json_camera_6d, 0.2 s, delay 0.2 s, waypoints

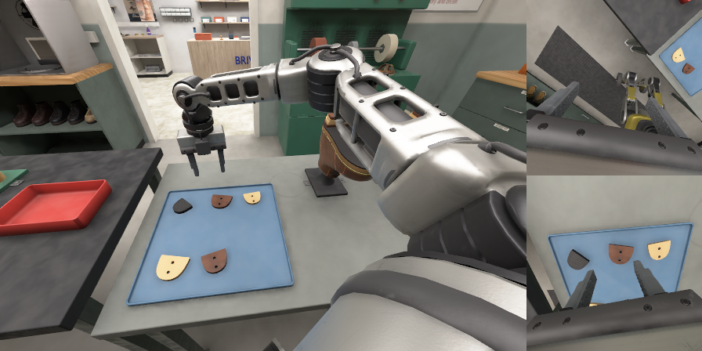R -154 -18 546, 0 77 64, 97 -16 19, 62. L -423 80 -20, 0 77 64, 79 -39 47, 110. Base. Head -38 40. Camera 1247, 0 -77 -64
{"right": {"position": [-0.154, -0.018, 0.546], "rotation": [-0.254, -0.618, 0.744, 0.967, -0.164, 0.194], "gripper": 0.062}, "left": {"position": [-0.423, 0.080, -0.020], "rotation": [-0.611, -0.507, 0.608, 0.791, -0.391, 0.470], "gripper": 0.110}, "base": [0.000, 0.000, 0.000], "head": [-0.658, 0.695]}

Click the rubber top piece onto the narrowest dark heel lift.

{"right": {"position": [-0.225, 0.037, 0.561], "rotation": [-0.603, -0.515, 0.609, 0.797, -0.388, 0.462], "gripper": 0.062}, "left": {"position": [-0.423, 0.081, -0.020], "rotation": [-0.611, -0.507, 0.608, 0.791, -0.392, 0.469], "gripper": 0.110}, "base": [-0.001, 0.000, 0.000], "head": [-0.656, 0.680]}
